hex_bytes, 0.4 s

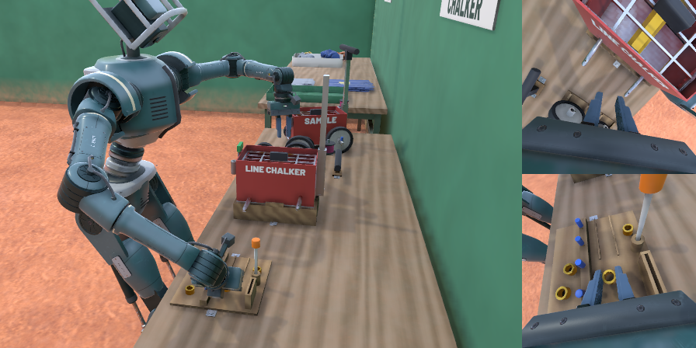R -85 679 916, 13 71 69, 98 -1 -18, 22. L 85 487 1561, 3 100 -9, -97 0 -26, 24. Base. Camera 1459, 0 38 92, 100 0 0

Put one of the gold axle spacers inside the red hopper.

9D08287376DC728991FFF800800800800800800C84800800800
